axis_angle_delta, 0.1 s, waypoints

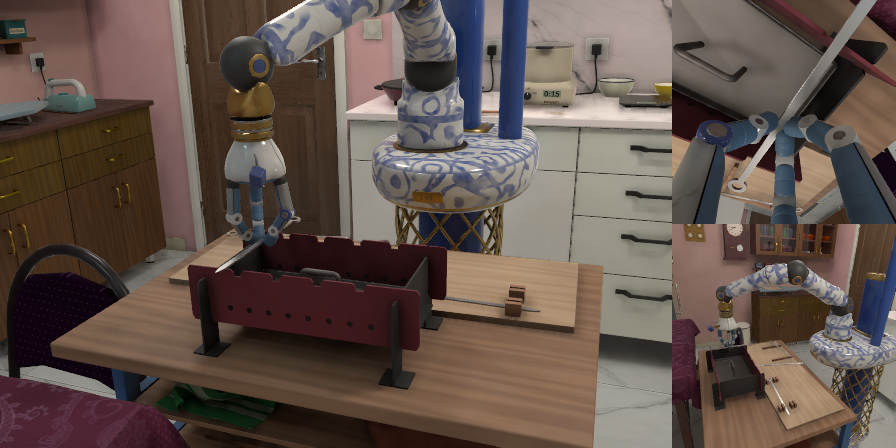R 623 -116 149, 0 0 -100, 2 -100 0, 4, tips 0 -14 146, 5 5 145, -7 5 145. Base. Camera 1452 349 482, -88 -36 -32, -37 93 -4

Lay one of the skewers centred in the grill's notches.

position: 0.0 0.0 -1.5; rotation: 0.13 -0.79 -0.60 0.2; gripper: 0.0; thumb: 0.0 0.8 -0.4; index: -0.9 -0.6 -0.6; middle: 0.7 -0.5 -0.4
base: 0.0 0.0 0.0
